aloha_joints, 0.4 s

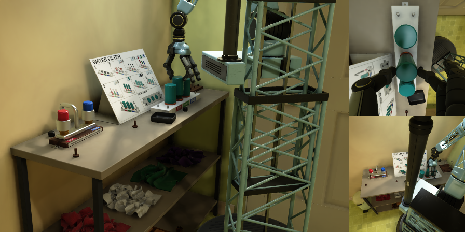R joints -4 33 33 130 -39 28 -157, 468 251 1004, -2 -2 -100, -71 -71 2, 50, tips 0 -38 175, 30 99 175, 0 35 177, -30 99 175. Torso joints 638. Camera -1373 762 1400, 92 -25 -30, -25 -97 3
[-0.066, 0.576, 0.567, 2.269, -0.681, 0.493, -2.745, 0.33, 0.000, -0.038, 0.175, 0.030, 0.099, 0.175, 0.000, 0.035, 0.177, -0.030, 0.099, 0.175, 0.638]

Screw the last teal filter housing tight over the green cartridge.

[-0.084, 0.588, 0.547, 2.271, -0.701, 0.475, -2.724, 0.23, 0.000, -0.009, 0.166, 0.030, 0.099, 0.175, 0.000, -0.007, 0.160, -0.030, 0.099, 0.175, 0.638]
